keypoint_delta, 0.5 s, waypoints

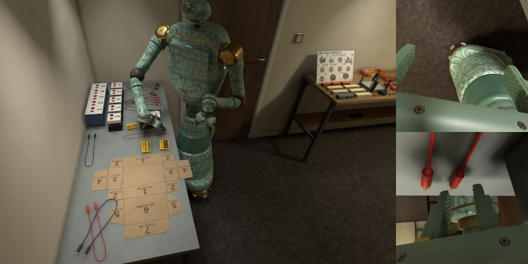R -185 1001 1249, 46 76 46, -71 0 71, 28. L 84 915 1099, -11 98 -16, -85 0 53, 110. Base. Camera 1036, 4 64 77, 100 -6 0

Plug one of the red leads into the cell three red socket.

R501513501501500498501501498 L500500500 B500500500
